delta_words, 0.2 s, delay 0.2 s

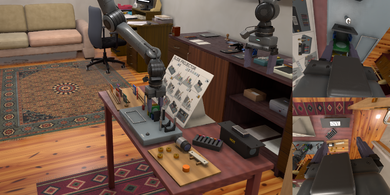R 435 332 1096, 0 100 0, 54 0 -84, 94. L 49 636 1365, 0 100 1, -92 0 -40, 49. Base. Camera 718, 0 39 92, 100 -1 0

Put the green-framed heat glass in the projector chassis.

R right 0 L tipaway 0 open 15 B500500500
